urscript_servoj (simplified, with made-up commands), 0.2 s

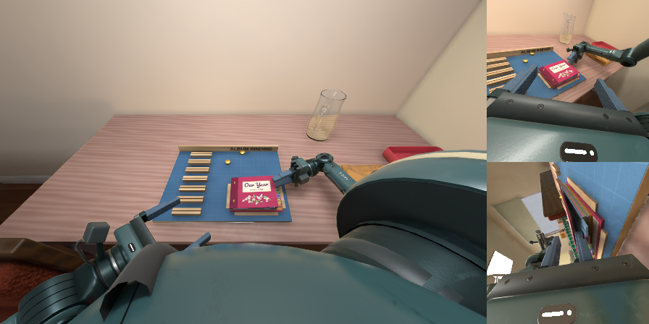R joints 0 39 6 72 -62 97 -8, 375 -312 835, 12 98 -16, -8 -15 -99, 29. L joints 18 55 -56 142 -136 19 1, 295 3 983, 32 -93 -20, -95 -33 1, 110. Torso joints 404. Base. Head -27 46. Camera 101 -36 1332, 62 -31 -72, -45 -89 0
right: servoj([0.0074, 0.6742, 0.0971, 1.2525, -1.0740, 1.6905, -0.1482])
right: rq_move(188)
left: servoj([0.3164, 0.9644, -0.9849, 2.4718, -2.3768, 0.3318, 0.0128])
left: rq_move(0)
set_torso([0.404])
set_base([0.000, 0.000, 0.0000])
set_head([-0.4665, 0.8106])

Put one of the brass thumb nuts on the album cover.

right: servoj([0.0327, 0.7181, 0.0993, 1.2313, -1.0653, 1.7498, -0.1833])
set_head([-0.4646, 0.8105])
